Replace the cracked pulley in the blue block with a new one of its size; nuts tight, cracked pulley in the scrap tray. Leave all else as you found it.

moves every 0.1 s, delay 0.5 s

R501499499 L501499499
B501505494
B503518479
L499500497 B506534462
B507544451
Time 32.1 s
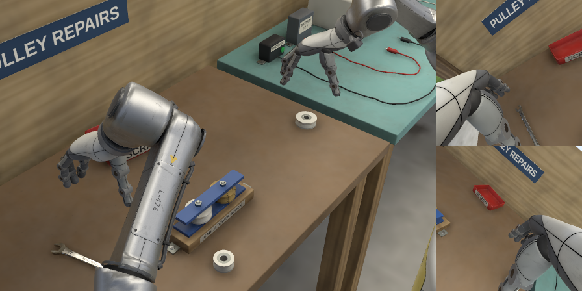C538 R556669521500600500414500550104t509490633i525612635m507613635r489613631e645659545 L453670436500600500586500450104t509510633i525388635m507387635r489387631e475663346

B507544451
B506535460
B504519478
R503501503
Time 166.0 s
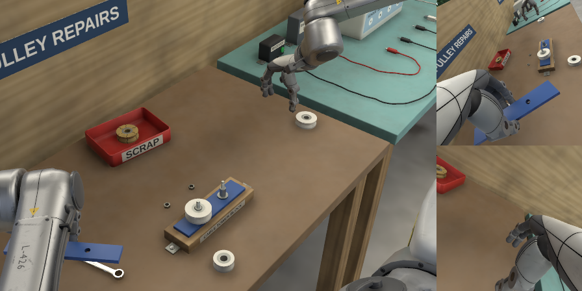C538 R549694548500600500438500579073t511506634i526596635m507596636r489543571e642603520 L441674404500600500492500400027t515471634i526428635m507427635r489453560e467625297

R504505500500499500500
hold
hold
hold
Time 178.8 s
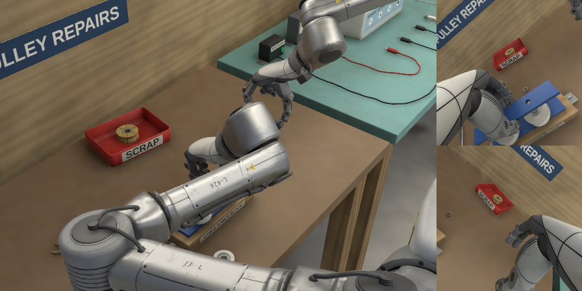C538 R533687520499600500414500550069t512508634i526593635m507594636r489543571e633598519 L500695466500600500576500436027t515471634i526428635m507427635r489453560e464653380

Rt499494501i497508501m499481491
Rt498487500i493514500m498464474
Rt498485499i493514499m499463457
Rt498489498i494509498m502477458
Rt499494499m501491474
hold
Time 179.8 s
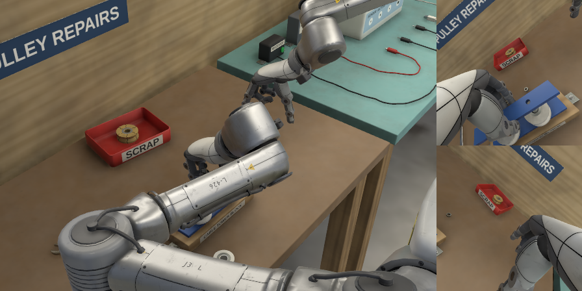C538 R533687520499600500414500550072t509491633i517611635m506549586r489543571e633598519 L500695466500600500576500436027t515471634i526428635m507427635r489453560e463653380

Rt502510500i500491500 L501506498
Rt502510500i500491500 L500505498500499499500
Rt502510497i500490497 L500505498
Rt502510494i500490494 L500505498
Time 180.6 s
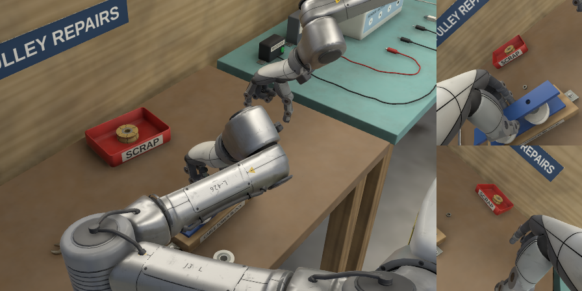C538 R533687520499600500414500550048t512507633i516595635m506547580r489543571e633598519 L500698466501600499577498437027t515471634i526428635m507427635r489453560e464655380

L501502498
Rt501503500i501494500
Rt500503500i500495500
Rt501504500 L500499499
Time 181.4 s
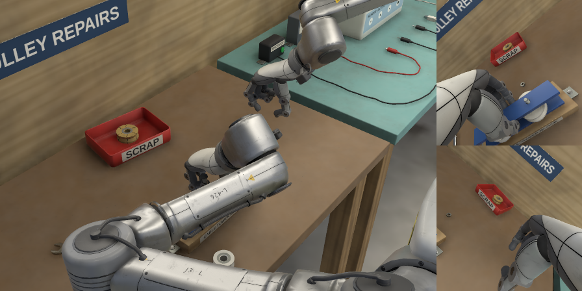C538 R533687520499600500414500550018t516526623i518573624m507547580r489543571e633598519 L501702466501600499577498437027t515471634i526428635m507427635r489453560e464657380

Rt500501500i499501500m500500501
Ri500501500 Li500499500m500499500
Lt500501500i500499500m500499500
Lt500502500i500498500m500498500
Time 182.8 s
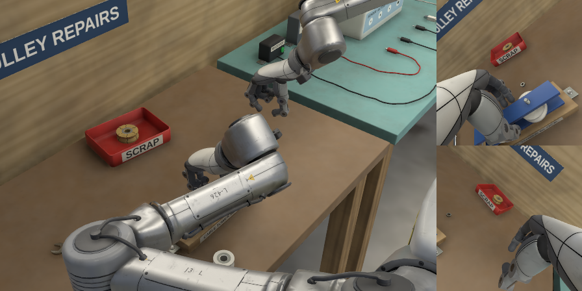C538 R533687520499600500414500550013t516530622i518571624m507547581r489543571e633598519 L501702466501600499577498437043t514479634i526420635m507420635r489457569e464657380

L462488460500517500500
L461489460500518500500
L463489461500518500500e493483430
L463489461500518500500
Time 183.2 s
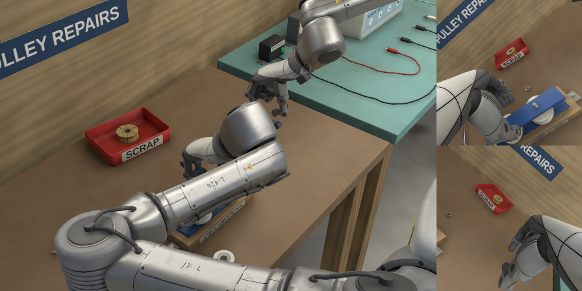C538 R533687520499600500414500550013t516530622i518571624m507547581r489543571e633598519 L498691463500600499574499433043t514479634i526420635m507419635r489457571e460649374

L463489461501517500500
L462490460501517499500
L462489460500517500500
L462488461500518500500
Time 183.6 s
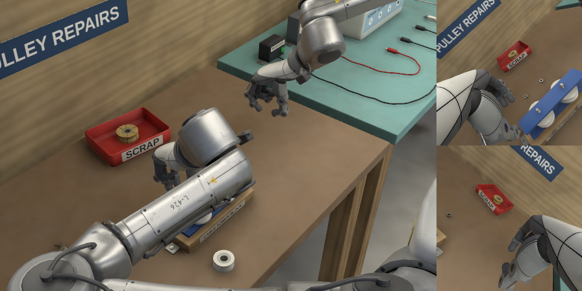C538 R533687520499600500414500550013t516530622i518571624m507547581r489543571e633598519 L482686448500600499556499417043t514479634i526420635m507419635r489457571e454643344

L462489462500518500500
L463489462500517500500
L465489463500516500500
L468490466500515500500
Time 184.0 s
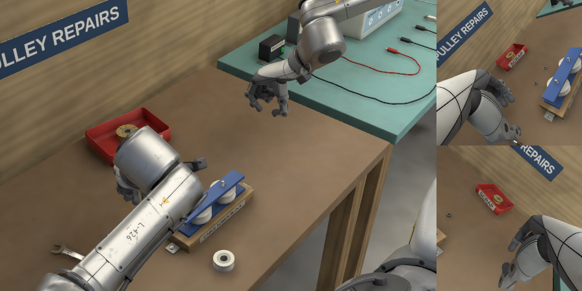C538 R533687520499600500414500550013t516530622i518571624m507547581r489543571e633598519 L466681431500600500532500405043t514479634i526420635m507419635r489457571e457635317

L476493474499512500500
L484495483499509500500
L492497492
L498498497
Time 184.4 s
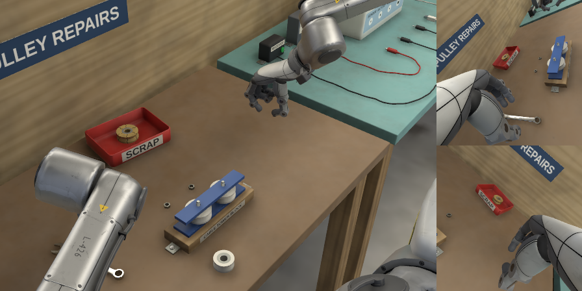C538 R533687520499600500414500550013t516530622i518571624m507547581r489543571e633598519 L450677415500600500508500400043t514479634i526420635m507419635r489457571e464626301

hold
hold
hold
hold
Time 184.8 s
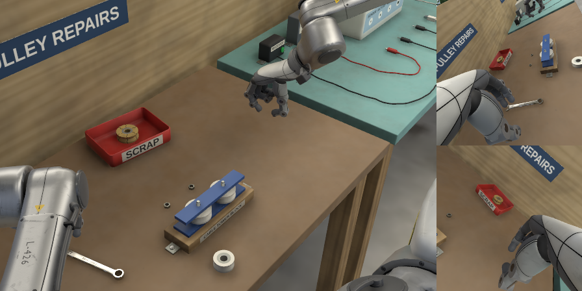C538 R533687520500600500414500550013t516530622i518571624m507547581r489543571e633598519 L440674406500600500492500400043t514479634i526420635m507419635r489457571e465625298

L502499500
L503500501
hold
hold
hold
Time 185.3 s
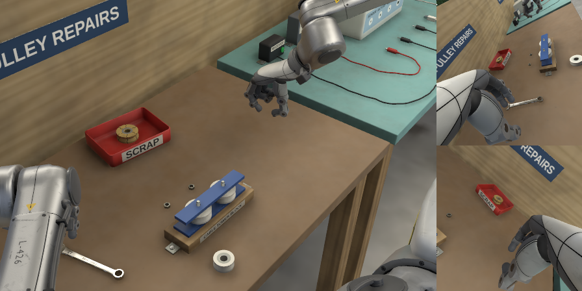C538 R533687520500600500414500550013t516530622i518571624m507547581r489543571e633598519 L440674406500600500492500400043t514479634i526420635m507419635r489457571e465625298

R500499499
R497499497
R489500494499501500500
R480501489498502500500e472496498
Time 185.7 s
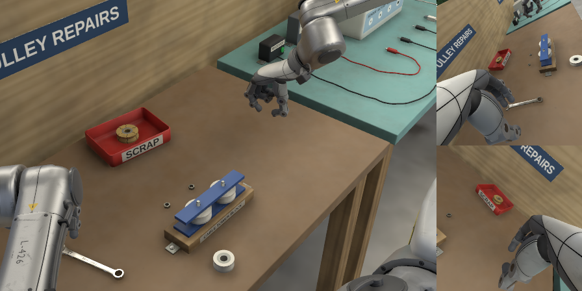C538 R533687520500600500414500550013t516530622i518571624m507547581r489543571e633598519 L440674406500600500491500400043t514479634i526420635m507419635r489457571e465625298

R471502483498503501500e460492495
R463502478498503501500e451489492 L500499499
R457502472497504502500e442488488
R453503468497505502500e437487482
R452504464498505502500e434488475
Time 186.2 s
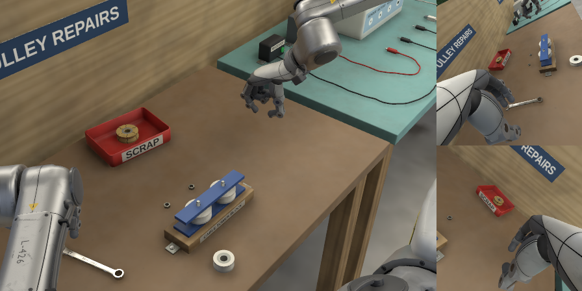C538 R528687518500600498414501552013t516530622i518571624m507547581r489543571e627597519 L440674406500600500492500400043t514479634i526420635m507419635r489457571e465625298

R453506461499505503500e434489469 Le499498503
R454506459499505504500e436490464
R458506459500505504500e440492460
R463507460500505504500e446495458
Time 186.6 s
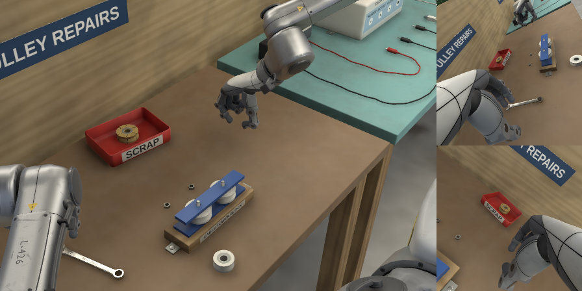C538 R510689507497600494418501557012t516530622i518571624m507547581r489543571e604591514 L440674406500600500492500400043t514479634i526420635m507419635r489457571e465625298

R469507463500504504500e455498460
R475506468500503504500e463500464
R482505475500502503500e471501470
R488503482500501502500e480502478
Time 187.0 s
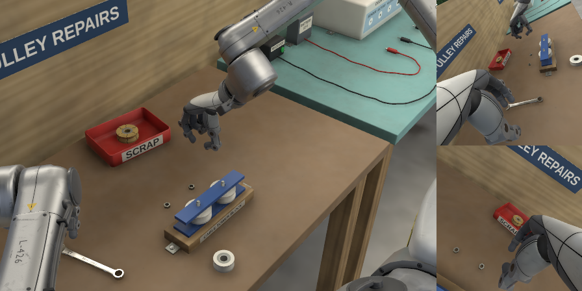C538 R490692490493600493422499563012t516530622i518571624m507547581r489543571e578587499 L440674406500600500492500400043t514479634i526420635m507419635r489457571e466624298

R494502489500501502500
hold
R501499500
hold
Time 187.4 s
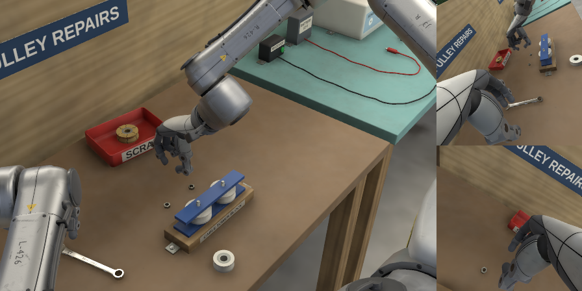C538 R478695476488599493425496566012t516530622i518571624m507547581r489543571e562585484 L440674406500600500492500400043t514479634i526420635m507419635r489457571e466624299

hold
hold
hold
R503500501
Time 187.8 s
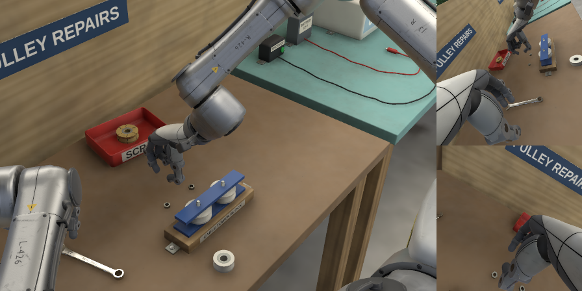C538 R475695473487599493426495567012t516530622i518571624m507547581r489543571e559585481 L440674406500600500492500400043t514479634i526420635m507419635r489457571e466625299

R504500502
hold
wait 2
R501508500501502500500
R502519500500505500500
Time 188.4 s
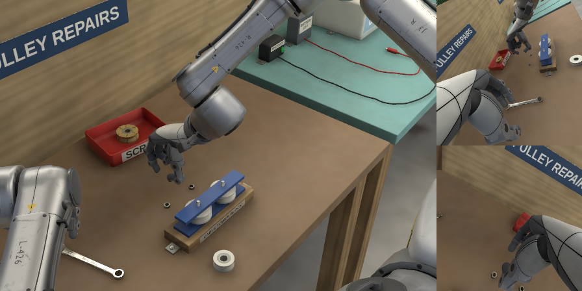C538 R476696474487599493426495567012t516530622i518571624m507547581r489543571e559585481 L440674406500600500492500400043t514479634i526420635m507419635r489457571e466625299

R502531500500508500500
R502536500500509500500
R502534500500508500500
R502526500500507500500e484522493
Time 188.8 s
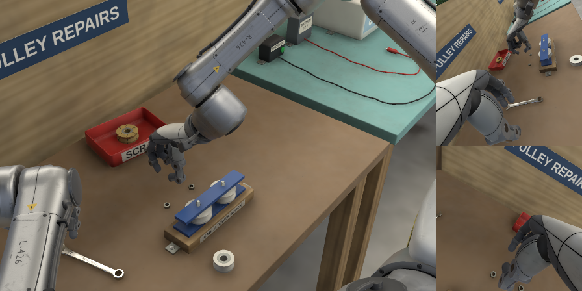C538 R476697474487599494427494568012t516530622i518571624m507547581r489543571e559586481 L440674406500600500492500400043t514479634i526420635m507419635r489457571e466625299

R502518500
R502511500
R502507500501500501500
R502506500
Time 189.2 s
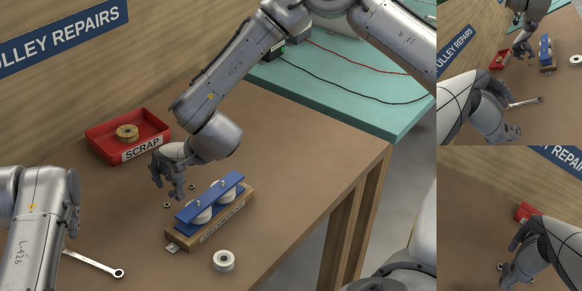C538 R476711474487599495435495576012t516530622i518571624m507547581r489543571e552596479 L440674406500600500492500400043t514479634i526420635m507419635r489457571e466625299

hold
hold
R501499500
Rt500503500i500497500
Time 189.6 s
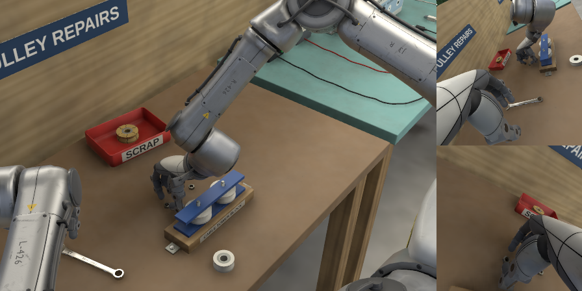C538 R476717474486599496438495578012t516530622i518571624m507547581r489543571e548600478 L440674406500600500492500400043t514479634i526420635m507419635r489457571e466625299

Rt501505500i501495500
hold
Rt501505500i501495500
Rt501505500i500495500
Ri500495500
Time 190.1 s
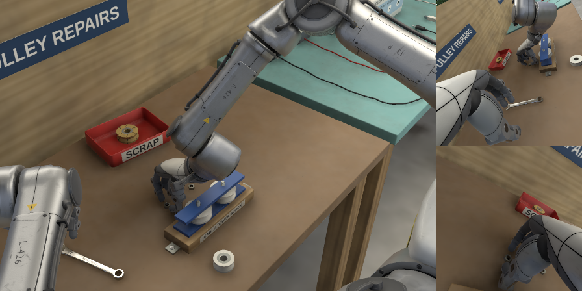C538 R476718474486599496438494578012t516531622i518570624m507547581r489543571e548601478 L440674406500600500492500400043t514479634i526420635m507419635r489457571e466625299

Rt500501500i500499500
Rt500503499i500496498m500500498r500500499
Rt500504498m500500496r500500497
Rt501505498i501495498
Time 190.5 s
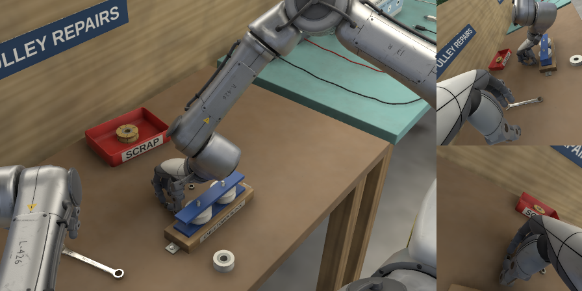C538 R476718474486599496438494578002t517537622i519564624m507547581r489543571e548601478 L440674406500600500492500400043t514479634i526420635m507419635r489457571e466625299

R502499500t500505499m500500497r500500497
R502497500t500506499i501495498m500500497r500500497
R501492500t500506498i501494497m500500497r500500497
R501486500t500507498i501493497m500500497r500501497
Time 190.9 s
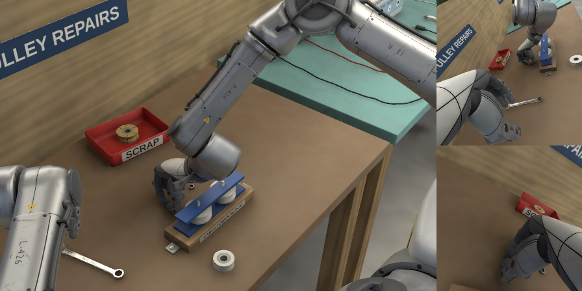C538 R476718474486599496438494578000t518539622i519562623m507547578r489544569e548601478 L440674406500600500492500400043t514479634i526420635m507419635r489457571e466625299

R502476500t500507497m500500497r500501497
R502464500
R505456497t500507497m500500497r500501498
R511453492500499500500e519467498
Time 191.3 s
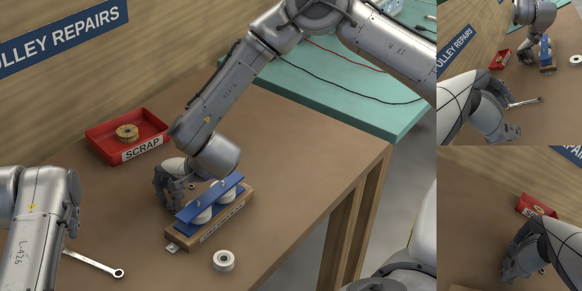C538 R476717474486599496438494578000t518539622i519562624m507547574r489544565e549600478 L440674406500600500492500400043t514479634i526420635m507419635r489457571e466625299

R522463483500496499500e518468495
R533480473500494499500t500507498m500501498r500501498e514475493
R537495470499493500500e509484493
R533502473499494500500
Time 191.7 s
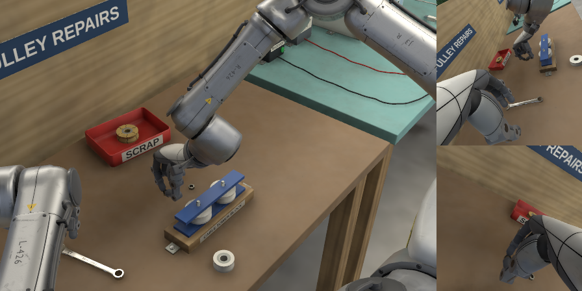C538 R477703474486599496438494578000t518539622i519562624m507547571r489545562e554590478 L440674406500600500492500400043t514479634i526420635m507419635r489457571e466625299

R523507481500496499500
R512512490500498499500
R505511497
hold
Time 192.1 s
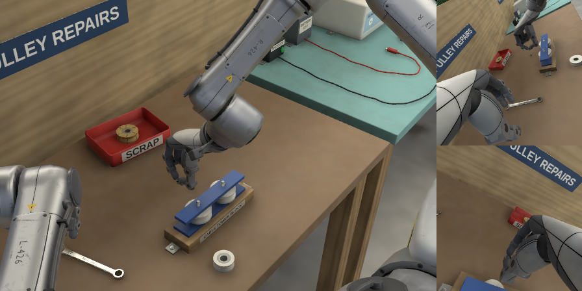C538 R488693464486599495432494573000t518539622i519562624m507548568r489546560e561578475 L440674406500600500492500400043t514479634i526420635m507419635r489457571e466624299

Rt500507497m500501500
hold
hold
R502501499
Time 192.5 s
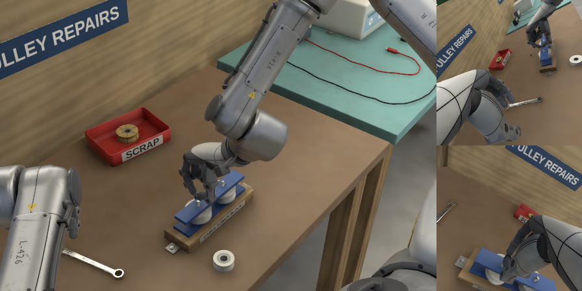C538 R494697458487599494429495570000t518539623i519562624m507548568r489546560e560579474 L440674406500600500492500400043t514479634i526420635m507419635r489457571e465625299

R502502499
R502502499
R502501500
R502501500
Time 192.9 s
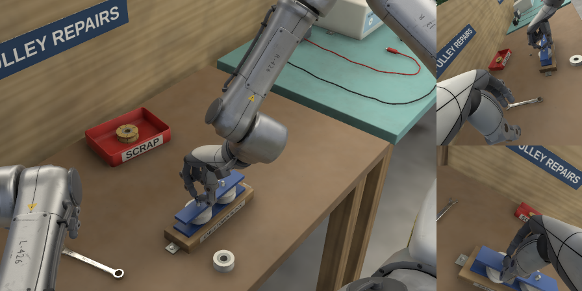C538 R494697458487599494429495570000t518539622i519562624m507549568r489546560e560579474 L440674406500600500492500400043t514479634i526420635m507419635r489457571e465624299

R502502500
hold
R502502500500504500500
R502501500500523500500
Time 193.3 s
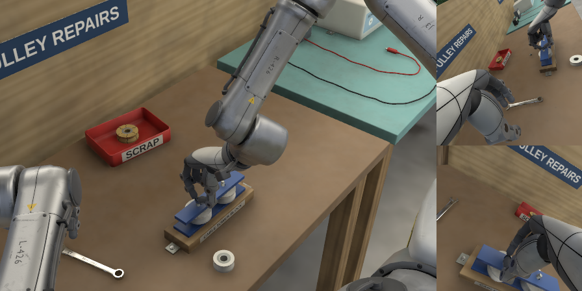C538 R494698458487599494429495570000t518539622i519562624m507549568r489546560e559580474 L440674406500600500492500400043t514479634i526420635m507419635r489457571e465624299

R501501499500543500500e476512474
R501501499500554500500t500507498
R500500498500557500500t500507498
R500501499500557500500t500507498
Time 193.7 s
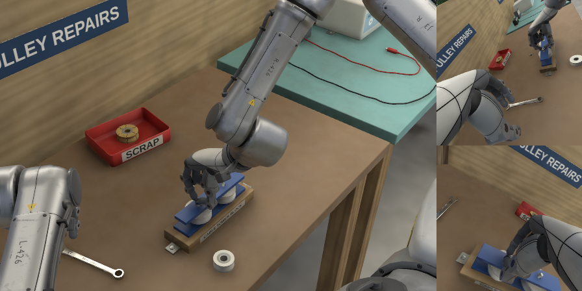C538 R494699458487599494431495572000t518540622i519562624m507549568r489546560e558580474 L440674406500600500492500400043t514479634i526420635m507419635r489457571e465624299

R500501499500557500500t500507497i501492496e478539497
R500501500500557500500t500507497
R500501500500557500500t500507497
R500500500500556500500t500508498
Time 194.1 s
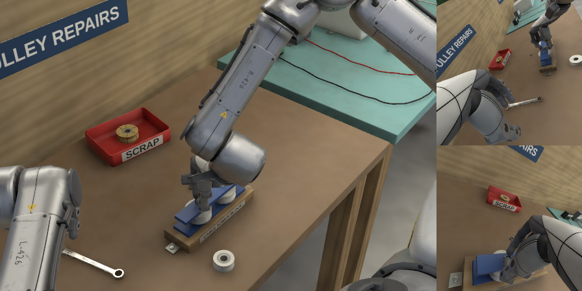C538 R494699458486599505494494600000t518539622i519562624m507549568r489546560e548587464 L440674405500600500492500400043t514479634i526420635m507419635r489457571e465625299

R500500500500556501500t500508498
R500501501500557501500t500508497
R501501501500557501500t500507497
R501501502499556501500t500507497
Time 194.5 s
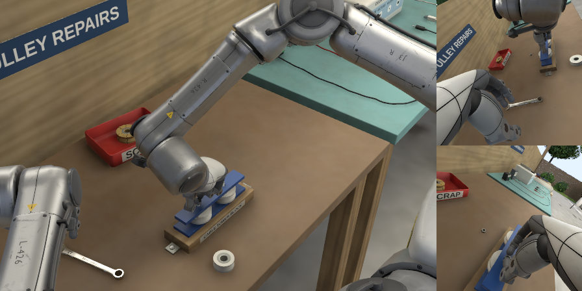C538 R494699458494599514570494571000t518539622i519562624m507549568r489546560e541602463 L440674406500600500492500400043t514479634i526420635m507419635r489457571e465625299

R501501502499556500500t500507497
R501501502500557500500t500508498e516516534
R501501502500557500500t500508498
R502501502500557501500t500508498
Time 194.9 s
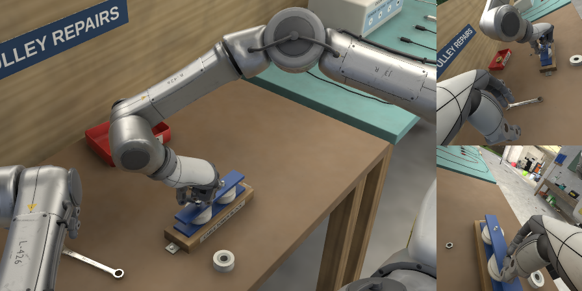C538 R494699458506599514600494498000t518539622i519562624m507549568r489546560e539616469 L440674406500600500492500400043t514479634i526420635m507419635r489457571e466624299

R502501503499557501500t500507497
R503501503499558501500t500508497e543490546
R503501502499557500500t500508497
R503500502499557500500t500507498
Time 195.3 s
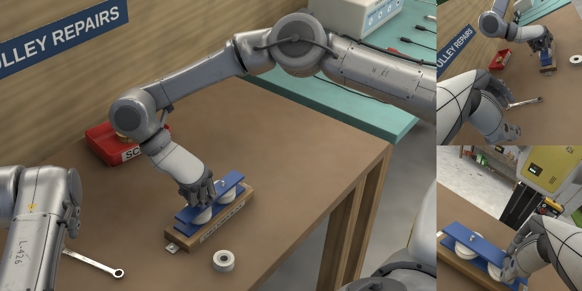C538 R494699458514599506567495426000t518539622i519562624m507549568r489546560e545622484 L440674406500600500492500400043t514479634i526420635m507419635r489457571e466624298

R503500502499557501500t500508498
R504500501499558501500t500508498
R504500501499557501500t500507498
R503500499499557501500t500507497
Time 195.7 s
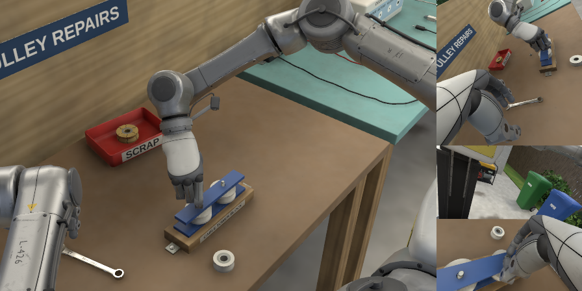C538 R494699458513599494491496401000t518539622i519562624m507549568r489546560e563617502 L440674406500600500492500400043t514479634i526420635m507419635r489457571e466624298

R503500498499557501500t500507497
R503500498500557501500t500508498e484465472
R503500499500553500500t500506498i501495498e479480474
R504501500501537499500t500503499i500499499e484494485
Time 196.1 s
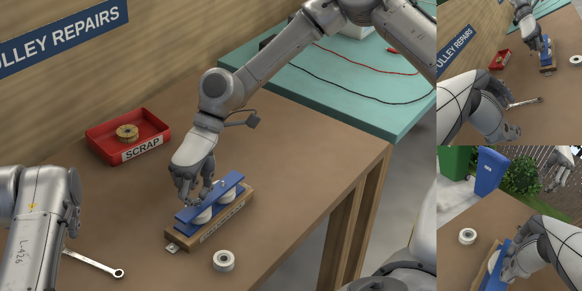C538 R494699458504599486420495440000t518540622i519562624m507549568r489546560e579606510 L440674406500600500492500400043t514479634i526420635m507419635r489457571e466624298

R503501501502515500500t500500499i500501500e494505499
R502500501501484500500t500499500
R501498502500458500500t500498500i500501500
R501497502500446500500t500498500i500502500
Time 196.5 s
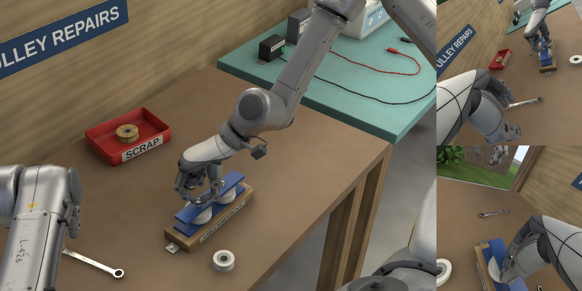C538 R494699458492599486401495516000t518539623i519562624m507549568r489546560e575592501 L440674406500600500492500400043t514479634i526420635m507419635r489457571e466624299

R501497502500444501500t499496500i499504500m500500501r500500501
R500498500500443500500t499493500i499507500m500499505r500498505e491525506
R500497500499443500500i499506500m500499506r500497507
R500499501500443499500m500500506r500498507
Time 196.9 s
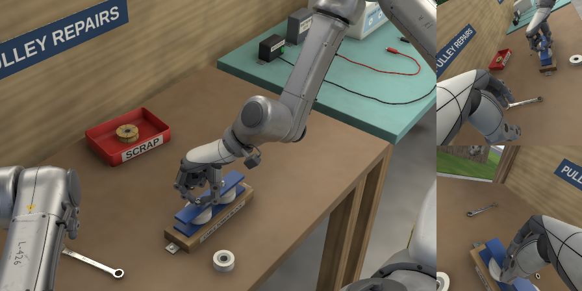C538 R494699458495599486400495501002t518538622i519563624m507549568r489546560e578596505 L440674406500600500491500400043t514479634i526420635m507419635r489457571e465625299

R500499501499444499500m500500506r500499506
R501499500500443499500m500499505
R501498499500443500500m500499504e449523462
R501498498500443499500r500500501
